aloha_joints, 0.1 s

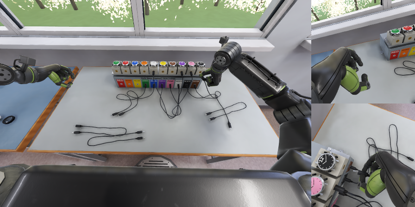R joints 64 47 -57 100 56 -99 144, 550 -254 141, 38 46 -80, 1 -87 -50, 1, tips 18 34 106, 19 57 107, 6 45 62, -10 43 56, -22 42 51. L joints 58 94 -60 106 95 -39 29, 467 419 191, 15 -40 -90, -98 -18 -8, 12, tips 17 -27 106, 17 -66 108, 6 -43 74, -10 -40 66, -22 -39 59. Torso joints 450. Base. Head 1 56. Camera 94 3 557, 56 1 -83, 2 -100 0
[1.005, 1.641, -1.053, 1.858, 1.667, -0.680, 0.503, 0.13, 0.017, -0.027, 0.106, 0.017, -0.066, 0.108, 0.006, -0.043, 0.074, -0.010, -0.040, 0.066, -0.022, -0.039, 0.059, 1.123, 0.829, -0.990, 1.752, 0.977, -1.729, 2.505, 0.01, 0.018, 0.034, 0.106, 0.019, 0.057, 0.107, 0.006, 0.045, 0.062, -0.010, 0.043, 0.056, -0.022, 0.042, 0.051, 0.450, 0.000, 0.000, 0.000, 0.021, 0.970]

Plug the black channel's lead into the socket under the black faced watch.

[1.005, 1.640, -1.053, 1.858, 1.667, -0.680, 0.503, 0.13, 0.016, -0.027, 0.106, 0.017, -0.066, 0.108, 0.006, -0.043, 0.073, -0.010, -0.040, 0.066, -0.021, -0.039, 0.059, 1.128, 0.817, -0.992, 1.737, 0.970, -1.735, 2.516, 0.00, 0.019, 0.041, 0.103, 0.020, 0.050, 0.104, 0.007, 0.045, 0.063, -0.010, 0.043, 0.056, -0.021, 0.041, 0.052, 0.450, 0.000, 0.000, 0.000, 0.021, 0.969]
